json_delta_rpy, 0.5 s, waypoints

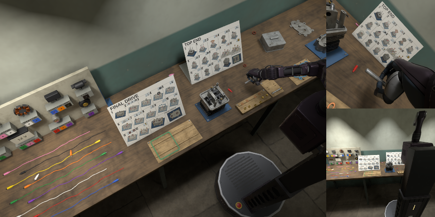R 475 -141 145, 0 -1 -100, 100 0 0, 0, tips 14 29 90, 15 47 91, 5 37 53, -9 36 47, -18 35 43. Base. Camera -44 699 1407, 44 -20 -88, -49 -87 -5

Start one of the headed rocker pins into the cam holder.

{"arm": {"position": {"x": 36.7, "y": 128.6, "z": 10.1}, "rotation": {"roll": 0.7, "pitch": 0.0, "yaw": 0.0}, "grip": 0.01, "thumb": {"thumb_x": 1.5, "thumb_y": 5.3, "thumb_z": -2.2}, "index": {"index_x": 1.0, "index_y": -6.6, "index_z": -3.6}, "middle": {"middle_x": 0.0, "middle_y": 0.1, "middle_z": 0.0}, "ring": {"ring_x": -0.2, "ring_y": 0.2, "ring_z": -0.4}, "little": {"little_x": 0.3, "little_y": 0.0, "little_z": 0.1}}, "base": {"forward": 0.2, "left": 0.1, "turn_left": 0.0}}
